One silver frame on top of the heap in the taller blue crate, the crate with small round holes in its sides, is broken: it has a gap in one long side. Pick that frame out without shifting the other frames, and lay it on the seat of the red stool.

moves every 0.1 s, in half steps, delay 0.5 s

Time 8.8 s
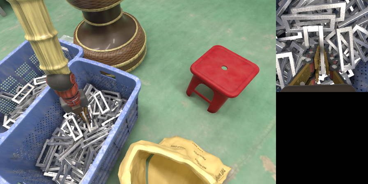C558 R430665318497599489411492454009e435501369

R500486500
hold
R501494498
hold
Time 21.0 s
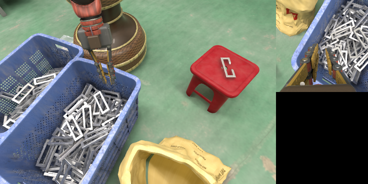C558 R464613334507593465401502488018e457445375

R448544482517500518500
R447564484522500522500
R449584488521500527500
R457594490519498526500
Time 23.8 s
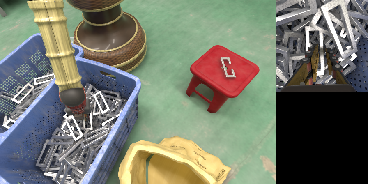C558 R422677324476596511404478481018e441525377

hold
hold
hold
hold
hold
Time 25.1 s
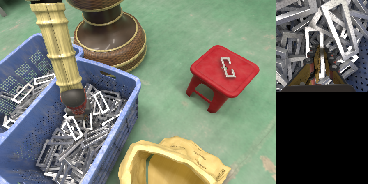C558 R422679324476596511404478481009e440527378

R500484516
R500482512
R501480505500498500500
R504482500498494499500
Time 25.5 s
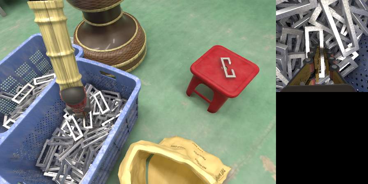C558 R422678327476596510404478481009e440522376

R503484495494486494500
R501486494491478492500
R501486491487474490500
R500488488486472489500
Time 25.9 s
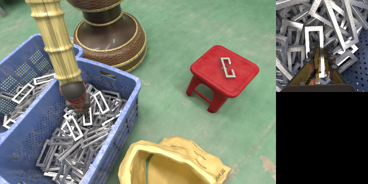C558 R422676330476596510404478481009e440518375

R498492487488474488500
R499494490491480492500
R500494493495488497500
R499494497498494499500
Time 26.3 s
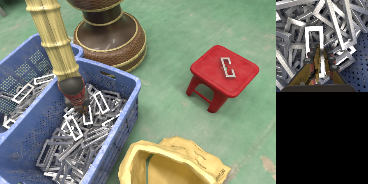C558 R422673329478597504406480472009e439513374

hold
hold
hold
hold
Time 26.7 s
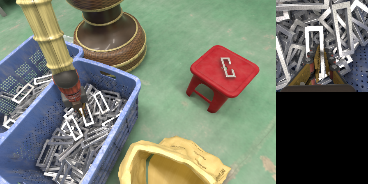C558 R422672327485599493411484457009e435508374

hold
R501496503
hold
hold
hold
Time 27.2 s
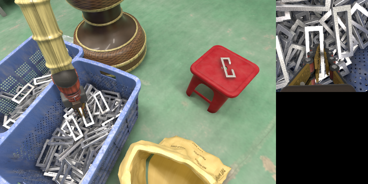C558 R422672326486599492412484455009e435508374

R498500503
R497506505498502499500
R497508505
R498506503
R499504502
R499502502500500500510
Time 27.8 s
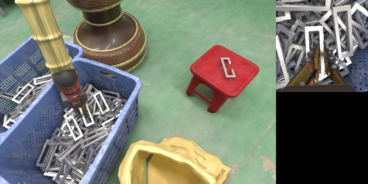C558 R422672326486599492412484455009e435508374

hold
hold
hold
R499496502
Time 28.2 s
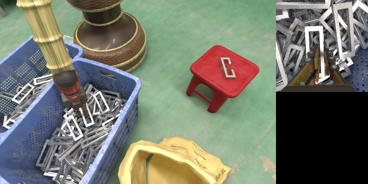C558 R422675327487599492412484456009e434510375

hold
hold
R502488501
R504480500
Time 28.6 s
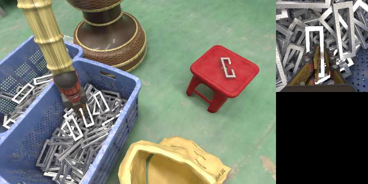C558 R421675327487599492412484456014e434511375

R505470499
R506462501
R504442500
R503424502498500499540
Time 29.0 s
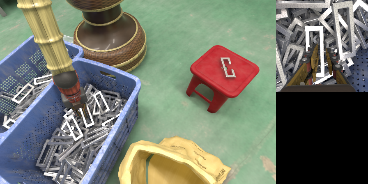C558 R421675327487599492412484456019e434510375

R502406504497500498540
R500396507492500498540
R500400512490500497540
R502412520489500496540
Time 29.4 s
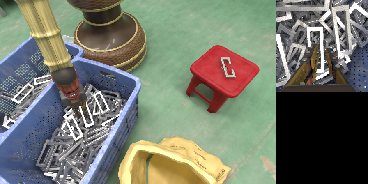C558 R422669327487599491412484456019e435505374

R502420524489498496540
R502426527489498496540
R502432532489500496534
R502434536489500496500
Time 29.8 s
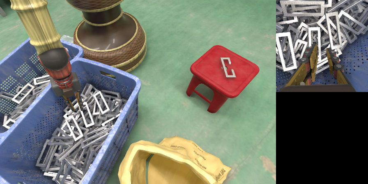C558 R423649327488598487412483456026e434486374

R503428537489498496500
R503428537490498494500
R503440530493500496500
R501456522497500498500
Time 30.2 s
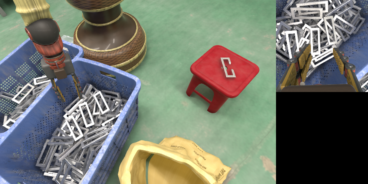C558 R423633332491597478412483457060e433470384

R502476513
R500492507500500500500
hold
hold
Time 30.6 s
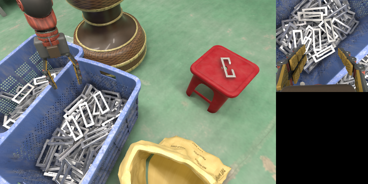C558 R423619340495595470411482458080e433459401

R500494500
hold
hold
hold
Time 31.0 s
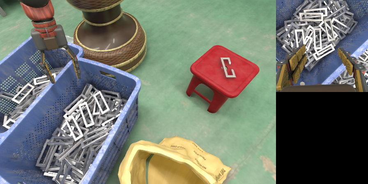C558 R424615342496595469411482458080e433454405

hold
hold
hold
hold
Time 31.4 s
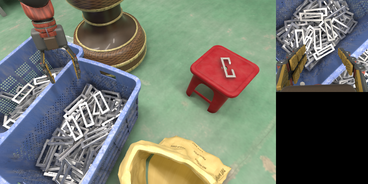C558 R424615342496595469411482458080e433454405

hold
hold
hold
hold
